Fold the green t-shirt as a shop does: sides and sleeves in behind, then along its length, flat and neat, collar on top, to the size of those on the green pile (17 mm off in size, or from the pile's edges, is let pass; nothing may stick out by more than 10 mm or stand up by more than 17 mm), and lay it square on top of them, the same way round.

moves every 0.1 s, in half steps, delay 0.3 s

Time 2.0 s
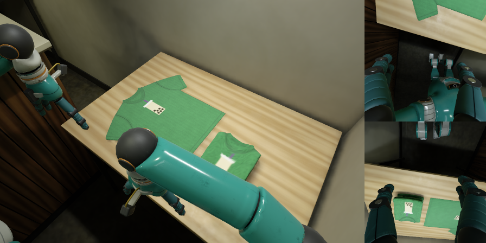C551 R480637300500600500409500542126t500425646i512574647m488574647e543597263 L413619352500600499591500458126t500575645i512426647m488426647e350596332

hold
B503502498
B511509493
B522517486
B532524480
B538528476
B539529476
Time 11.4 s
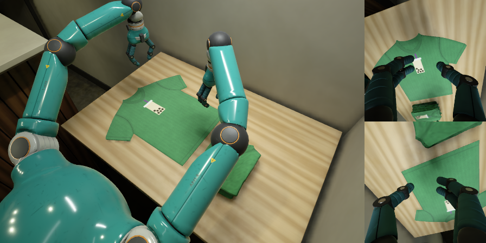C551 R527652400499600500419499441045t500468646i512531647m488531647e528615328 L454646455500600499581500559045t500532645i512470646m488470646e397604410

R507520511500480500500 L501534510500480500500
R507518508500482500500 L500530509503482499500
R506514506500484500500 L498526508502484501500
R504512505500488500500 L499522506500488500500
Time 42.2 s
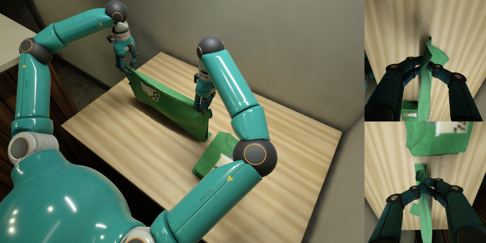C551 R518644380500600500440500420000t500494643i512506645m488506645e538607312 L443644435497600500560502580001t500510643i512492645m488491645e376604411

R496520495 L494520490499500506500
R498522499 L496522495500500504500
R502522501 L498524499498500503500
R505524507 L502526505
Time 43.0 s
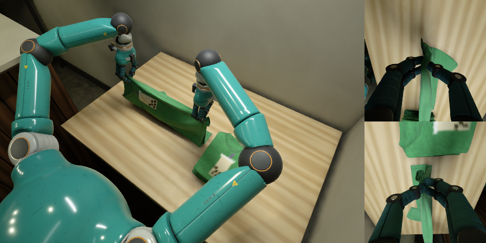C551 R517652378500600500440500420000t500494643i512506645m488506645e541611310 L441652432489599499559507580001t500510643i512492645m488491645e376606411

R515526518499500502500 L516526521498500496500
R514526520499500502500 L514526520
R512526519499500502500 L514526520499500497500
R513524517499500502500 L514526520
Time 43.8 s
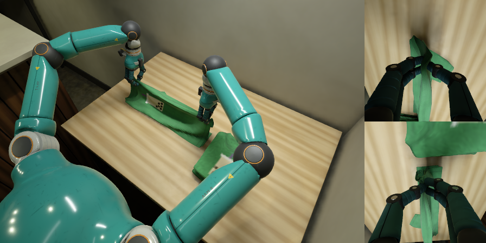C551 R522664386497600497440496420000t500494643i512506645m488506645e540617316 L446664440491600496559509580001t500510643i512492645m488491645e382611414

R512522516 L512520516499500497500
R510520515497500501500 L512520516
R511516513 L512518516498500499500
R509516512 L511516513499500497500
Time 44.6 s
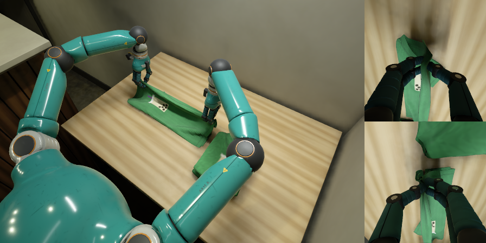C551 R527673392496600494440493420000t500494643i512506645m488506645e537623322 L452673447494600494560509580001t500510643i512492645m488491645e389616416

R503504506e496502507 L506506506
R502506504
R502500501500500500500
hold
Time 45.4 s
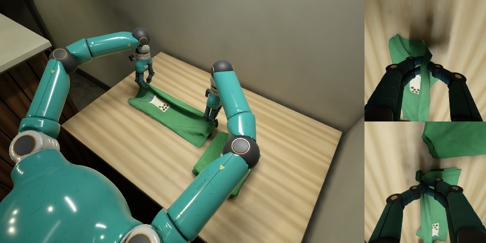C551 R528676395495600493440492420000t500494643i512506645m488506645e536624324 L454677449495600493560509580001t500510643i512492645m488491645e391618417

hold
R502502504 L502502501
R505504507 L504504505
R506508510 L507506508
R509510512 L509506512
R513510514501500498500 L511508513
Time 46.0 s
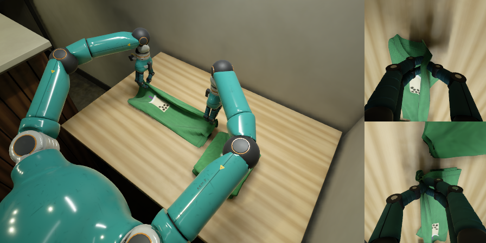C551 R529676395495600494440492420000t500494643i512506645m488506645e536624324 L454677450495600493560509580001t500510643i512492645m488491645e392618417

R513512517 L510510515
R513514517503500499500 L512512516
R514516520504500498500 L513512517
R514514520 L513512517
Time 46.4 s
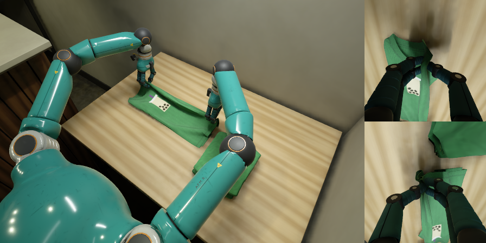C551 R530677397495600494440492420000t500494643i512506645m488506645e534625327 L456678452495600493560509580001t500510643i512492645m488491645e395619417

R514514520504500498500 L511514518
R514516520504500498500 L512514516
R514516520504500498500 L512514516
R512516519504500498500 L512514516
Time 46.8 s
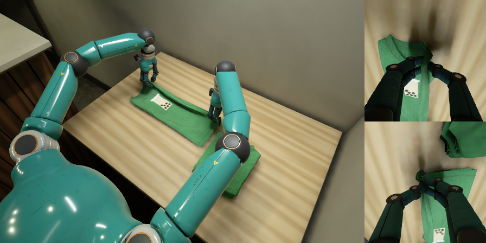C551 R534681401496600495440494420000t500494643i512506645m488506645e531628330 L458681456495600493560509580001t500510643i512492645m488491645e400622417

R512514516504500498500 L510514515
R511514513502500497500 L509510512501500498500
R509512512502500497500 L508508509
R506508510504500498500 L507508508503500499500
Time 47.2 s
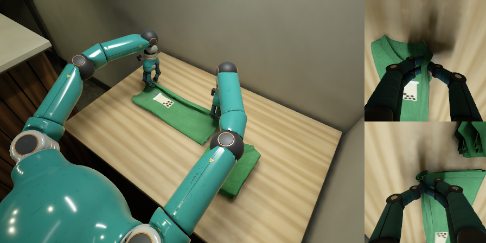C551 R536684406498600498440497420000t500494643i512506645m488506645e528630333 L461684459495600493560509580001t500510643i512492645m488491645e405625416

R505506507 L505508507
R504504505
hold
R500500500
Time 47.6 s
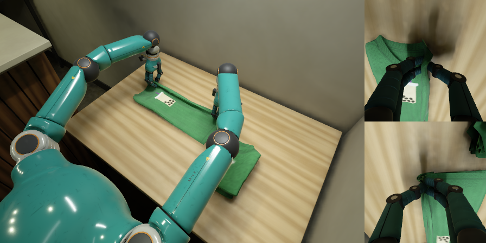C551 R538687408500600500440500420000t500494643i512506645m488506645e526632335 L462686461495600494560508580001t500510643i512492645m488491645e409627416

hold
hold
hold
Ri500481490m500482490 L502500501501500498500t500494498
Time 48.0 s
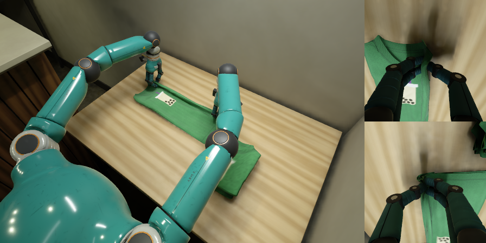C551 R539687409500600500440500420000t500494643i512506645m488506645e526632335 L463686462495600494560507580001t500510643i512492645m488491645e409627416

R502500501t500513492i500488494m500489494 L502500501504500498500t500498499i500501499m500502499
R502500504501500498500t500498500i500502499m500503499 L502500504504500498500t500506501i500494501m500494501
R503500506504500498500t500486502i500512501m500512501 L504500505505500496500t500511502i500489501m500489501
R503500506505500496500t500484503i500514501m500514502 L504500505505500496500t500511502i500489501m500489501
R504500505506500497500t500486503i500512501m500512502 L503498506506500494500t500507501i500493501
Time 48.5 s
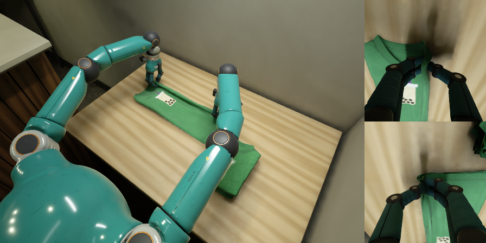C551 R539687409500600500440500420000t500494643i512506645m488506645e526633335 L463686462496600496560506580001t500510644i512491645m488491645e408627416

R506500506506500497500t500494501i500505501m500505501 L505498507506500494500m500497500
R505500507505500496500t500499500i500501500 L505500507505500496500
R505498507505500496500 L507500508506498497500
R507498508507500495500 L507500508506498497500
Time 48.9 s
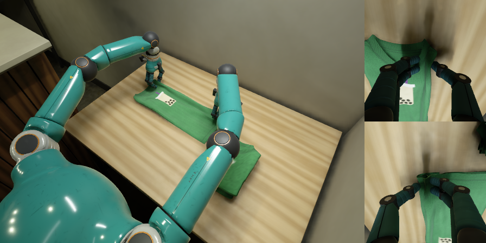C551 R540687410503600504441504420022t500480645i512519646m488519647e527632334 L464686463500600499560501580023t500520645i512481646m488481647e406626416

R507498508507500495500 L507498508507500495500
R507500508507500495500e506492494 L506498510507502495500e492498502
R506500510506500497500 L507498511508500493500e495490502
R507500508505500496500 L508500509507500495500
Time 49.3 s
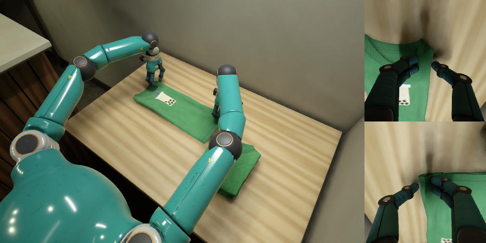C551 R541687412506600508441510420025t500478645i512520646m488520647e528632333 L465686465502600504559496580024t500521645i512480647m488480646e405626416

L504500505504500498500
hold
hold
hold
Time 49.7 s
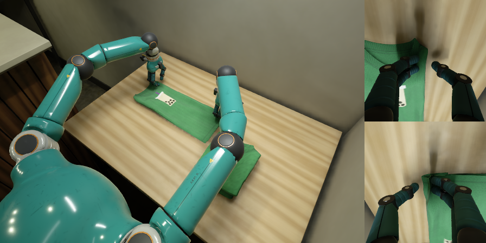C551 R543687414509599512441515421025t500478645i512520646m488520647e529632332 L467686467506599509559489580024t500521645i512480647m488480646e404625417

R500496500 L500496500
R500490500 L500490500
R500486500 L500484500
R500484500 L501482498
R500482500499506502500 L502480497500496500500
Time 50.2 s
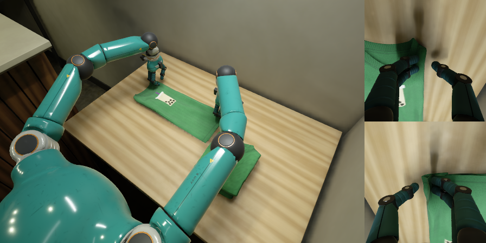C551 R543687414510599513441516421025t500478645i512520646m488520647e529631332 L467685468507599510559488580024t500521645i512480647m488480646e403625417

R498480499499512502500t500496500i500505500m500504500 L500478496498490499500t500504500i500496500m500496500
R498478499499516502500t500487500i500513500m500513500 L500476496499486497500t500512500i500487500m500487500
R499476497499520502500t500484500i500516500m500516500 L499476493499482497500t500516500i500484500m500484500
R499476497499524502500 L501476489498480499500
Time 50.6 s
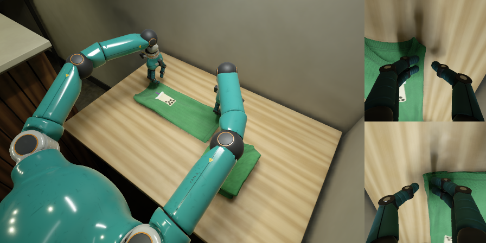C551 R543683414509599512440515422025t500478645i512520646m488520647e528630333 L467682467507599510558488580024t500521645i512480647m488480646e404623416

R500476496498526503500 L502474488498478499500
R498476496498528503500 L504474484498476499500
R498476496498530503500 L504476481498474499500
R498476495499530502500 L503476479497474498500
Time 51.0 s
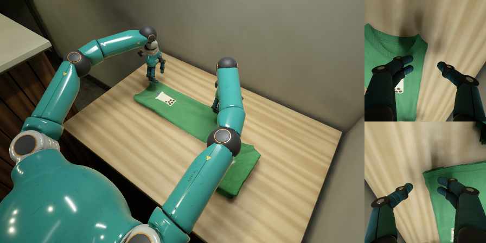C551 R543678413510599510429514431053t500464645i512534647m488534647e526627334 L467676466507599510547488587052t500536646i512466647m488466647e403620415

R498478492498532503500 L502476476497474498500
R498480492498532503500 L504476472499472497500
R498480492498532503500 L506478469499472497500
R497480489498534503500e488482505 L505480466497472498500
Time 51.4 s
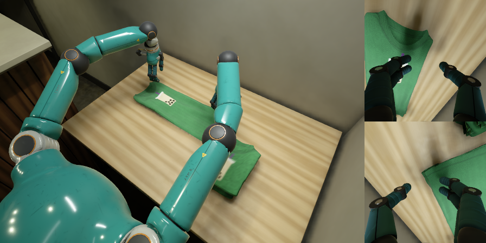C551 R542673413509599507417512446057t500462645i512536646m488537647e523625336 L468672462506599510532489594057t500538645i512464647m488464646e402617415

R497482489498536503500e488482505 L505482464497470498500
R500482488498536503500e493492505 L506484462497470498500
R497484489498534503500e495496504 L507484460498470496500
R498490487498534503500e499492502 L506486457498470496500
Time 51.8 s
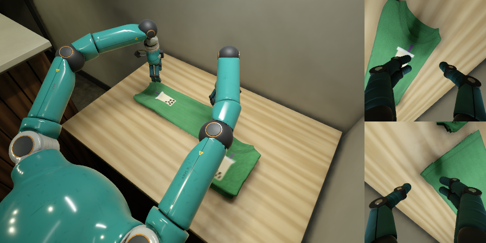C551 R542669411508600504406509468057t500462645i512536646m488537647e520623337 L469667456506599510512489599057t500538645i512464647m488464646e400613414

R496490486498536503500e500490500 L507488456497470498500
R496488486498536503500e502494497 L508490454497470498500e498476492
R498490487498534503500 L509490452497472498500e496474491
R499492486498534503500 L507490451498472496500
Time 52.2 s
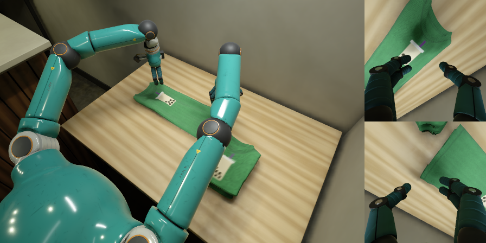C551 R541665408506600500400506497057t500462645i512536646m488537647e519621337 L470663446506599509486492599057t500538645i512464647m488464646e398609412

R497496485497534505500 L507498451497472498500
R498494487498532503500 L509494452497472498500
R498494487498532503500 L509496452497472498500
R498496487498530503500 L508498454499474497500
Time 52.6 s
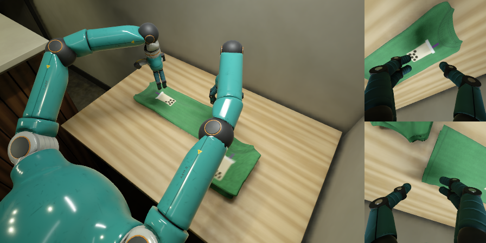C551 R541663405503600498403504523057t500462645i512536646m488537647e521620335 L472661436505599509465494593057t500538645i512464647m488464646e397605411

R497498489498530503500 L507498456498474499500
R496498491498528503500 L507498456497476498500
R499498490498526503500 L506500457497478498500
R499498490498524503500 L506500462498478496500
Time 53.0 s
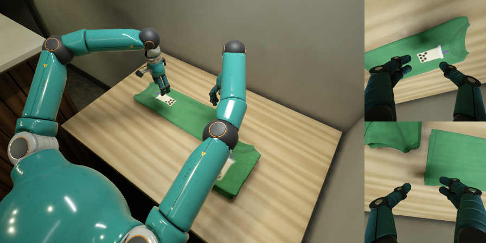C551 R540662402500600496411502546057t500462645i512536646m488537647e523619333 L474660426505600508446496584057t500538645i512464647m488464646e396602409

R499498490498524503500 L506500465498480499500
R498500492499522502500 L505500466498482499500
R499500493499520502500 L504500468498484499500
R498500495499518502500 L503500474498486499500
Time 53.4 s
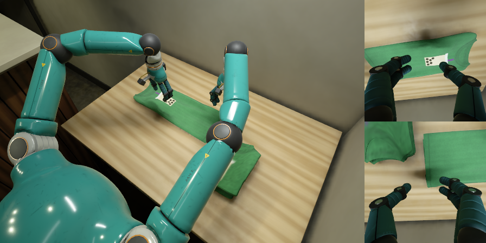C551 R539661400497600495422501563057t500462645i512536646m488537647e525619332 L475660417505600508432498573057t500538645i512464647m488464646e397600408

R498500495499514502500 L504502477498488499500
R500500496499512502500 L504502481498490499500
R499500497499510502500 L503500486498492499500
L500500491
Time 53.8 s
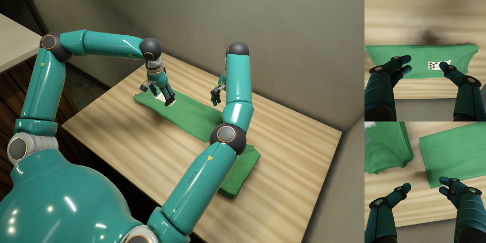C551 R539661398494600495433500574057t500462645i512536646m488537647e528619330 L476660410505600507424499565057t500538645i512464647m488464646e398598406

R500500500
hold
hold
L502500501
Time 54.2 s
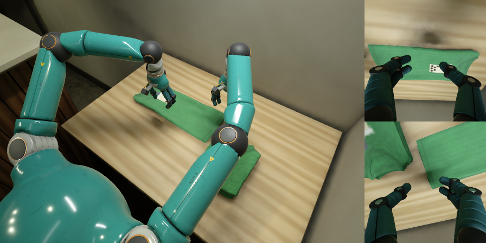C551 R539661398493600494438500578057t500462645i512536646m488537647e528619329 L476660407505600507420500560057t500538645i512464647m488464646e399597406

L504500498 B500500501
L508500493 B501501504
L513500489500502500500 B502502507
L516500484500504500500 B503502510
L521500480500506500500 B504503513
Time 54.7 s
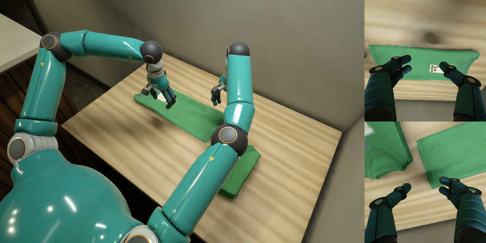C551 R539661398493600494438500578057t500462645i512536646m488537647e528619330 L477660406505600507420500560057t500538645i512464647m488464646e399597406

L525500475500506500500e523492488 B505503516
L529500473500508500500 B505504517
L531500469500508500500 B506504519
L532500468500508500500 B506504520
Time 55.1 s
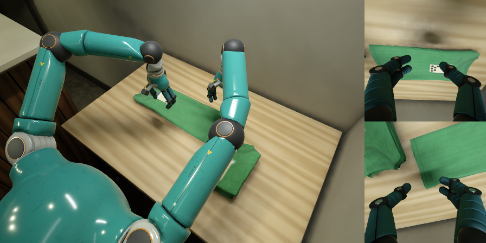C551 R535661404493600494435500576057t500462645i512536646m488537647e527619334 L477660407505600507420500560057t500538645i512464647m488464646e399597406

L536500465500508500500 B506504522
L539500464500508500500 B507505523
L537500463501510498500 B507505523
L536502465499510497500 B507505523
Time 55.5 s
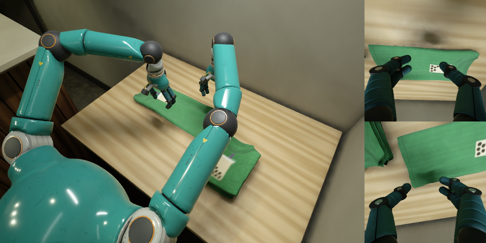C551 R528661414494600494431500572057t500462645i512536646m488537647e524619344 L477660407505600507420500560057t500538645i512464647m488464646e399596405

L537500463498508499500 B507505523
L536500465500508500500 B506505522
L535500467500508500500 B506505520
L531498469500508500500 B506504519
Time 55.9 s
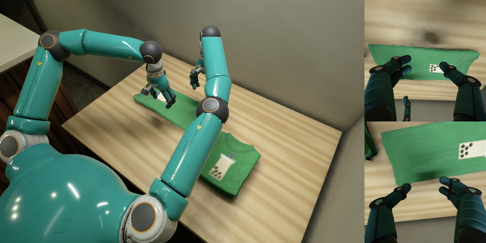C551 R518661425494600493426500567057t500462645i512536646m488537647e519619355 L476660407506600507420500560057t500538645i512464647m488464646e399596405

L527498472500508500500 B505503517
L524500477500506500500 B504503515
L521500480500504500500 B504503513
L516500484500504500500 B503502510
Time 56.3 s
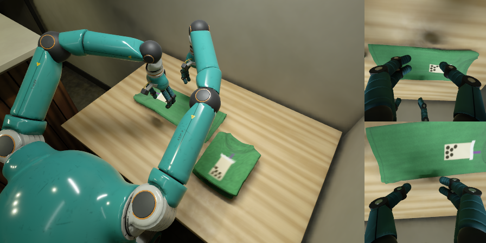C551 R509661434495600493422500562057t500462645i512536646m488537647e515619364 L476660407505600507420500559057t500538645i512464647m488464646e399596405

L510500490 B502501507
L507500492500502500500 B501501504
hold
hold
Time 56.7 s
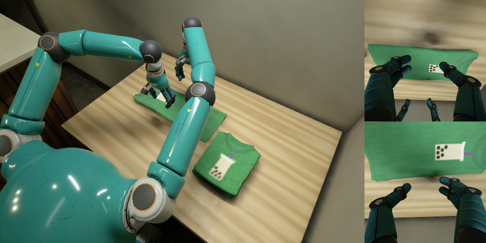C551 R504661439495600493420500560057t500462645i512536646m488537647e512619370 L476660407505600507420500559057t500538645i512464647m488464646e398596404

hold
R498506499t500498500i500502500m500502500 L503508502t500501500i500498500m500498500
R496514500t500495500i500506500m500505500 L506516506t500505500i500494500m500494500
R494522499i500505500m500505500 L509524512
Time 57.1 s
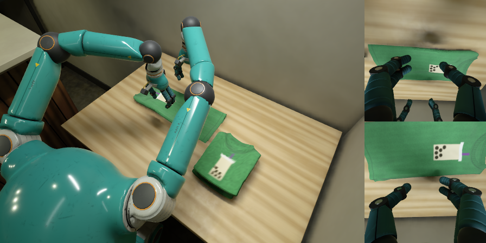C551 R503661440495600493419500559057t500462645i512536646m488537647e511619371 L476660407505600507420500559057t500538645i512464647m488464646e398596404

R494526499 L511528513m500496500
R494530499 L511534513498500499500
R494534499502500501500 L509538512
R494536499 L507540511
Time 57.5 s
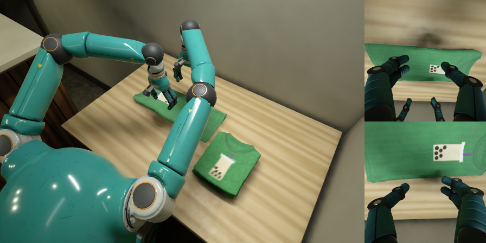C551 R502665440495600493419500559066t500458645i512541646m488541647e512620371 L477664409505600507420500559066t500542645i512459647m488459646e400598405

R494538499 L508540509
R495540497 L508540507
R497540498 L504542505
R498538499 L502540504498500499500
